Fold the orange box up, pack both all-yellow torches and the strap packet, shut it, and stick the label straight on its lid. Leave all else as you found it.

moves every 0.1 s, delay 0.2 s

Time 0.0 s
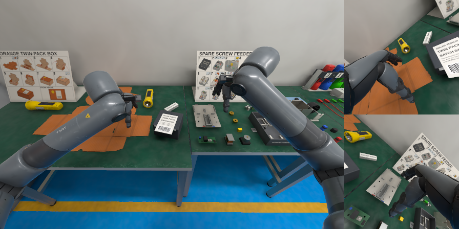C542 R555580365500600500494500600096t517487622i529606624m506607625r482607621e610580286 L458591353500600500507500400096t517513622i529394623m506393625r482393621e396583277 E497542

hold
E508499
E530497
E560494
E593490
E620487
E640485
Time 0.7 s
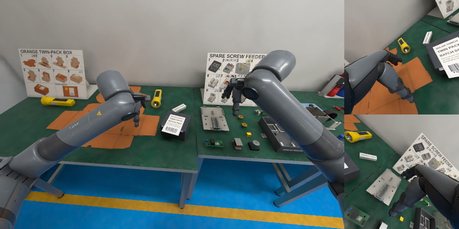C541 R575580355500600500509500600096t517487622i529606624m506607625r482607621e617581269 L477592359500600500492500400096t517513622i529394623m506393625r482393621e404583292 E506542

E648485
E646485
E632486
E608489
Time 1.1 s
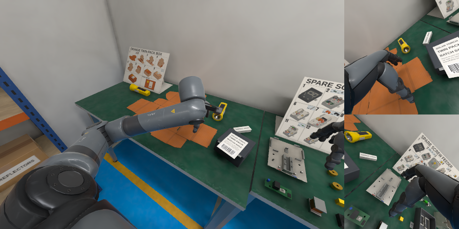C537 R637581282500600500570500572096t517487622i529606624m506607625r482607621e616582189 L563593347500600500431500427096t517513622i529394623m506393625r482393621e465584340 E545537

E575492
hold
hold
hold
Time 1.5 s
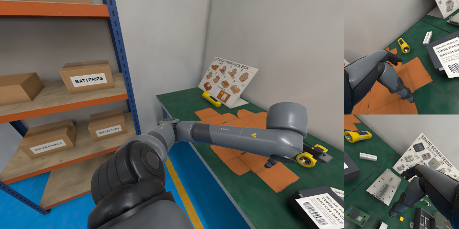C534 R647582228500600500592500540096t517487622i529606624m506607625r482607621e591583149 L602594315500600500409500459096t517513622i529394623m506393625r482393621e509585347 E567535

hold
hold
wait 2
R500498500 L500498500
R500493500e500493500 L500493500e500493500
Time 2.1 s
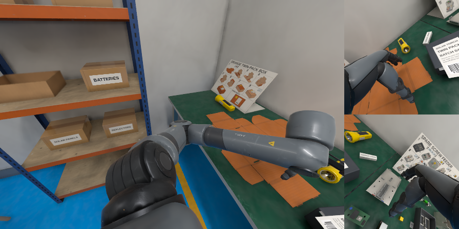C534 R646582225500600500592500538096t517487622i529606624m506607625r482607621e590583147 L604594313500600500408500461096t517513622i529394623m506393625r482393621e511585347 E568535

R500485500e500484500 L500485500e500484500
R499477500e500479500 L500477500e500479500
R499474500e501477501 L499474500e501477500
R500474500e501477501 L499474500e501477500
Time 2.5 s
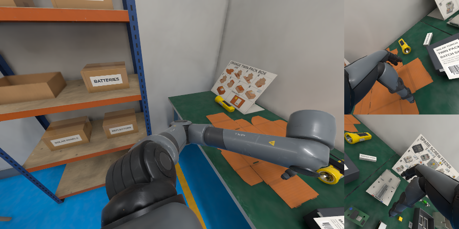C534 R646582225500600500592500538096t517487622i529606624m506607625r482607621e590581148 L604593314499600500408499461096t517513622i529394623m506393625r482393621e511584347 E568535

R500478500e500478500 L500478500e500478500
R500484500e498481498 L500484500e498480500
R500493500e498489498 L500493500e498489500
hold
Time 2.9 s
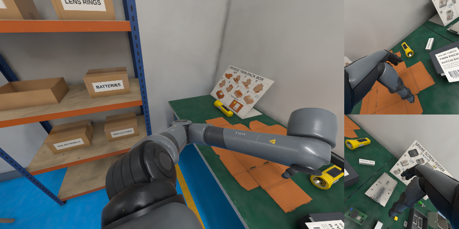C534 R646581225500600500592500538096t517487622i529606624m506607625r482607621e590582148 L604593313500600500408500461096t517513622i529394623m506393625r482393621e511584347 E568535

hold
hold
hold
hold
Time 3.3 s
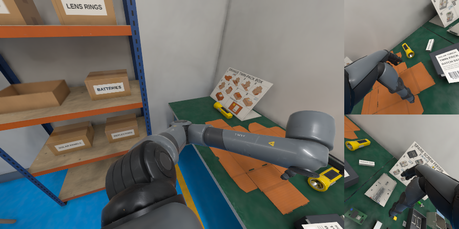C534 R646582225500600500592500538096t517487622i529606623m506607625r482607621e589583147 L604594314499600500408499461096t517513622i529394623m506393625r482393621e511585347 E568535

B500500496
B500500488
B500500477
R500500498 B500500466
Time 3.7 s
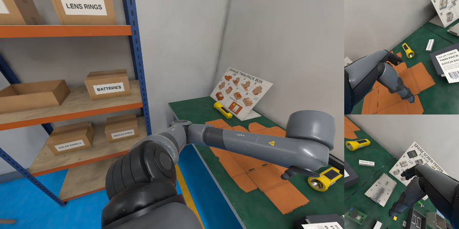C534 R646582225500600500592500538096t517487622i529606623m506607625r482607621e590583147 L604594313500600500408500461096t517513622i529394623m506393625r482393621e511585346 E568535

L501500498 B500500458
B500500451
R500500499 L500499499 B500500444
B500500438
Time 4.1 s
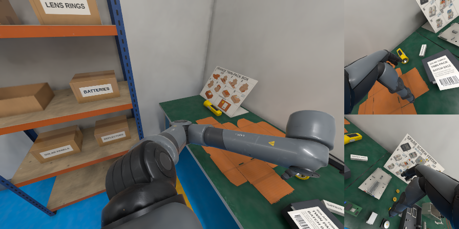C534 R646582225500600500592500538096t517487622i529606623m506607625r482607621e590583147 L604594313500600500408500461096t517513622i529394623m506393625r482393621e511585347 E568535

L500499499 B500500432
B500500427
R500500499 L500500499 B500500423
L500500499 B500500421
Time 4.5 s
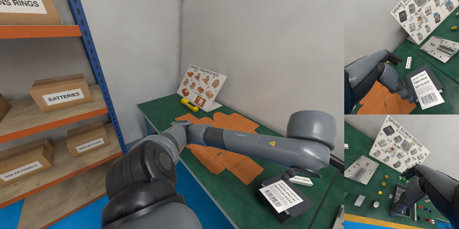C534 R646582225500600500592500538096t517487622i529606623m506607625r482607621e587583144 L604594313499600500408499461096t517513622i529394623m506393625r482393621e515585346 E568535

R499499499 B500500419
B500500419
B500500419
R500500500 B500500422
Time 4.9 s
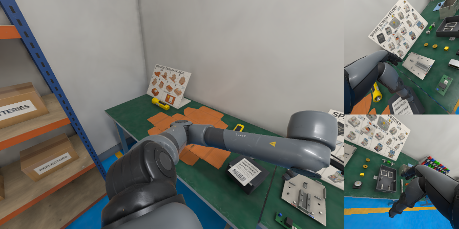C534 R646582224500600500592500538096t517487622i529606623m506607625r482607621e589583147 L604594313499600500408499461096t517513622i529394623m506393625r482393621e512585346 E568535

B500500425
B500500430
B500500436
B500500442
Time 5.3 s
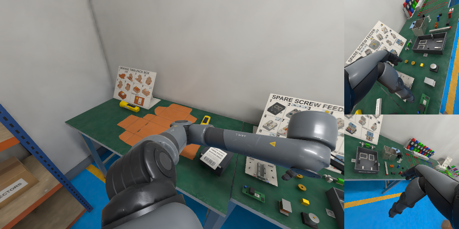C534 R646582224500600500592500538096t517487622i529606623m506607625r482607621e587583145 L604594313499600500408499461096t517513622i529394623m506393625r482393621e515585346 E568535

L499500501 B500500449
B500500457
R499500502 B500500466
B500500475
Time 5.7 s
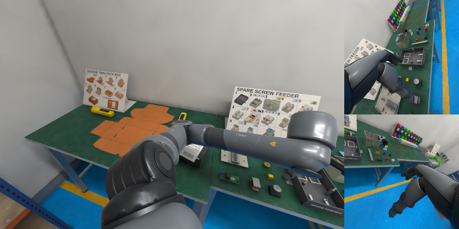C534 R646582224500600500592500538096t517487622i529606623m506607625r482607621e589583147 L604594313499600500408499461096t517513622i529394623m506393625r482393621e512585347 E568535

L499500501 B500500484
R500499502 L499500502
B494500499
B483500501
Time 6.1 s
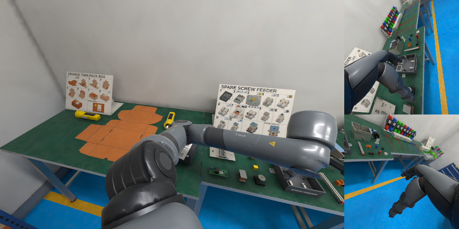C534 R646582225500600500592500538096t517487622i529606623m506607625r482607621e590583147 L604594313499600500408499461096t517513622i529394623m506393625r482393621e511585347 E568535

B470500501
B459500501
B450500501
B443500501
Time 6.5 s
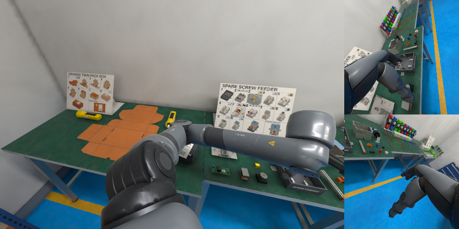C534 R646582225500600500592501538096t517487622i529606623m506607625r482607621e589583147 L604594313499600500408499461096t517513622i529394623m506393625r482393621e511585346 E568535

B439500500
B437500500
B439500500
B443500500
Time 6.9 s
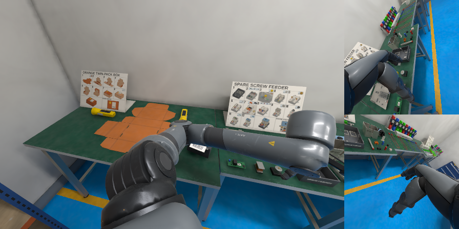C534 R646582225500600500592500538096t517487622i529606623m506607625r482607621e586583146 L604594313499600500408499461096t517513622i529394623m506393625r482393621e508585345 E568535

B449500500
B458500501
B469500501
B482500500
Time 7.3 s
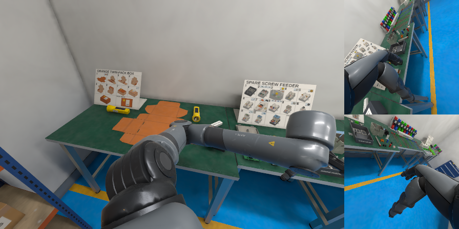C534 R647582225500600500592500538096t517487622i529606623m506607625r482607621e589583147 L604593314500600500408500461096t517513622i529394623m506393625r482393621e510585346 E568535

R503502501 B494500501
B500500506
B501500515
B500500526
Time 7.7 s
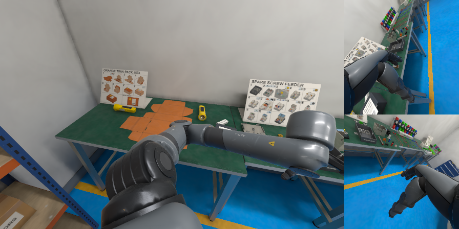C534 R647582225500600500592500538096t517487622i529606623m506607625r482607621e590583148 L604593314500600500408500461096t517513622i529394623m506393625r482393621e512585347 E568535

L497498501 B500500537
R498499502 B500500545
R500500502 B500500552
L500501501 B500500558
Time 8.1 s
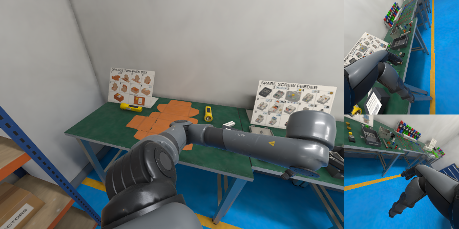C534 R647582225500600500592500538096t517487622i529606623m506607625r482607621e590583148 L604593314500600500408500461096t517513622i529394623m506393625r482393621e512585347 E568535

B500500565
R499499501 B500500570
B500500575
B500500578
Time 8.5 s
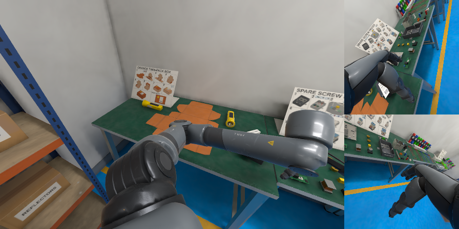C534 R646582225500600500592500538096t517487622i529606623m506607625r482607621e592583151 L603594314499600500408499461096t517513622i529394623m506393625r482393621e507585347 E568535

B500500580
B500500581
B500500581
B500500579
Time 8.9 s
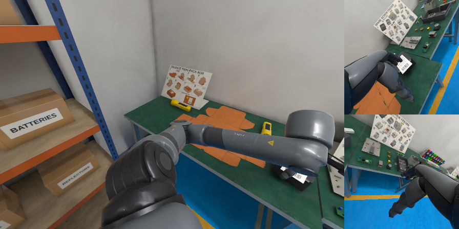C534 R646582226500600500592500538096t517487622i529606623m506607625r482607621e592583151 L603594314499600500408499461096t517513622i529394623m506393625r482393621e507585347 E568535

B500500576
B500500572
B500500567
B500500560
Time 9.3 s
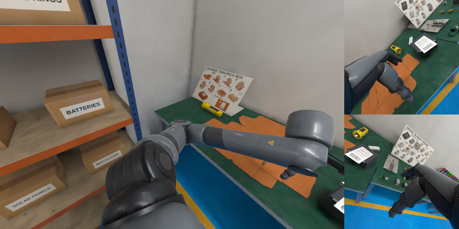C534 R646582226500600500592500538096t517487622i529606623m506607625r482607621e592583150 L604594314499600500408499461096t517513622i529394623m506393625r482393621e507585347 E568535

B500500554
R500500499 B500500546
B500500537
R500500498 L500500499 B500500528
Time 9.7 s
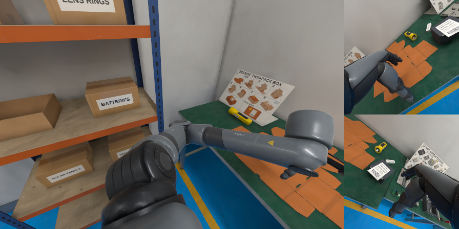C534 R646582226500600500592500538096t517487622i529606623m506607625r482607621e591583149 L604594314500600500408499461096t517513622i529394623m506393625r482393621e509585347 E568535

B500500519
B500500509
R500500499 L501499498
hold
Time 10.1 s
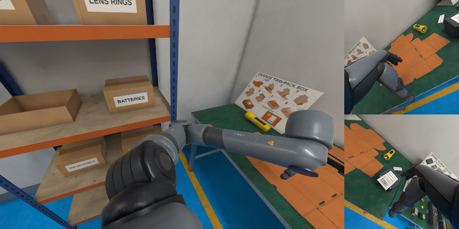C534 R647582225500600500592500538096t517487622i529606623m506607625r482607621e590583147 L604594314500600500408500461096t517513622i529394623m506393625r482393621e511585347 E568535

hold
hold
L500500501
hold
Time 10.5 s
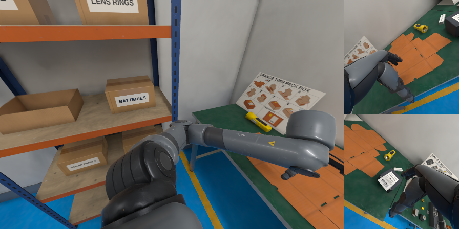C534 R647582225500600500592500538096t517487622i529606623m506607625r482607621e590583147 L604594313499600500408499461096t517513622i529394623m506393625r482393621e511585347 E568535

L500500500
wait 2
E498500
E482503
E453507
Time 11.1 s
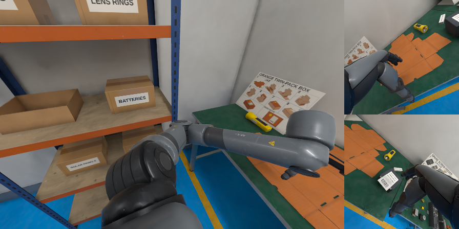C534 R647582225500600500592500539096t517487622i529606623m506607625r482607621e590583148 L604594314499600500408500460096t517513622i529394623m506393625r482393621e511585347 E568535

E419511
E390515
E370517
E362519
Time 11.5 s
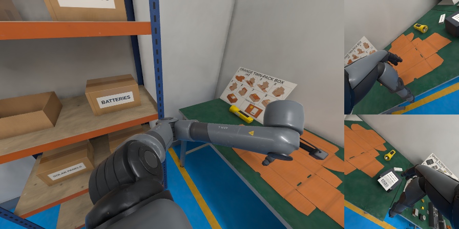C536 R644581257500600500582500558096t517487622i529606623m506607625r482607621e606582169 L583593334500600500419500441096t517513622i529394623m506393625r482393621e485585346 E555537

E368518
E387515
E417511
hold
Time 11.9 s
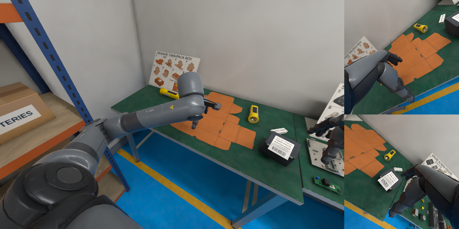C540 R607580330500600500537500593096t517487622i529606623m506607625r482607621e623581236 L514591361500600500464500407096t517513622i529394623m506393625r482393621e426583318 E522541

hold
hold
hold
hold
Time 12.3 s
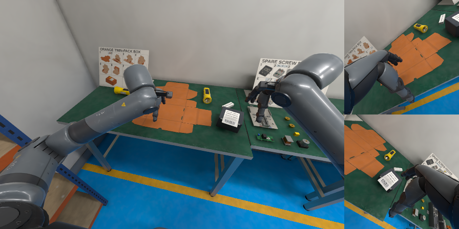C542 R583579351500600500515500599096t517487622i529606623m506607625r482607621e619580262 L485591361500600500486500401096t517513622i529394623m506393625r482393621e409583299 E509543

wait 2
R492506513503500500500t500503501i500497501m500496500r500496500 L491503515503499500500t500497501i500503501m500504500r500504500
R484512526505500499500t500509502i499491501m500491500r501491500 L483507529505498500500t500491502i499509501m500509500r501510500
R481514532506501499500t500511502i499489501m500488500r501488500 L479509536506498499500t500489501i499511501m500512500r501512500
R481514533506501499500t500511501i499488500m500488500r501489500 L479509536506498499500t500489501i499512500m500512500r501512500
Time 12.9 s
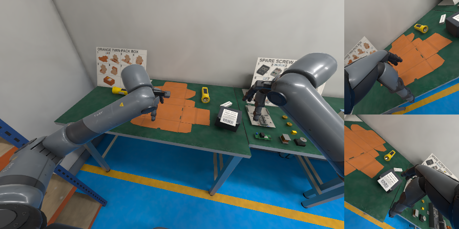C542 R579582357501600503515497599096t517490623i529602625m506603625r482602621e617581266 L481592367499600503487503401096t517510623i529398625m506397625r482398621e407582298 E509543

R481514531506500499500t500511500i499489500m500488500r501488500 L480508534506497500500t500489500i499511500m500512500r501512500
R482513530507501499500t500509500i499488500m500488500r501488500 L481507534506497500500t500489500i499512500m500512500r501512500
R482514531507501499500t500510500i499488500m500488500r501488500 L481508534507498499500t500489500i499512500m500512500r501512500
R481514531506500499500t500510500i499489500m500488500r501488500 L480508534507498499500t500489500i499511500m500512500r501512500
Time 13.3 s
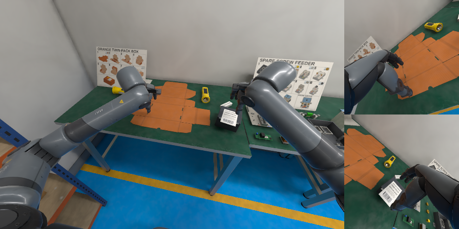C542 R571588371502599512516488598066t517505624i527586625m506587625r484587621e611583273 L472596383500599512491512401066t517495624i527414625m506413625r484413621e406583296 E509543

R481514531506500499500t500509500i499488500m500488500r501488500 L480508534506497500500t500490500i499512500m500512500r501512500
R482514531507501499500t500509500i500495500m500495500r500495500 L481508534506497500500t500490500i500505500m500505500r500505500
R482513531507501499500t500509500i500495500m500495500r500495500 L481508534507498499500t500492500i500505500m500505500r500504500
R482514531507501499500t500502499i500497499 L481508534507498499500t500495499i500505499m500503499
